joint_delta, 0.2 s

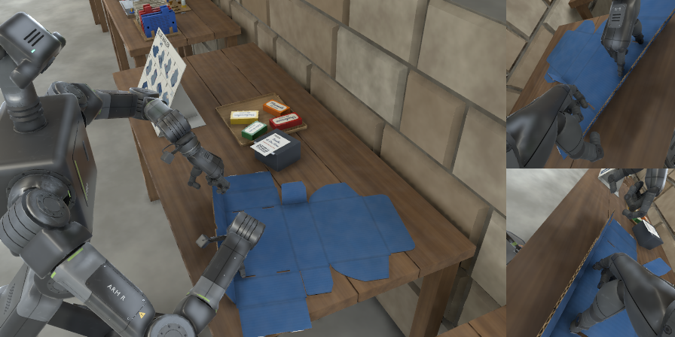R joints 43 34 -56 100 75 -69 -42, 402 -61 17, 0 0 -100, 0 100 0, 71, tips 15 -12 123, 15 104 124, 6 44 75, -10 40 66, -21 39 60. L joints 49 48 -61 133 44 -86 48, 354 130 102, -13 7 -99, -90 42 15, 30, tips 16 -16 107, 16 -78 108, 6 -44 74, -10 -40 66, -21 -39 60. Torso joints 295. Base. Camera 322 -920 973, 13 78 -61, 98 -20 -6

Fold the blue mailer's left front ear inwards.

R485502495499493512493501t500500500i500502500m500500500r500500500l500500500 L483589514540574556404499t500500500i500500500m500500500l500500500 B500500500
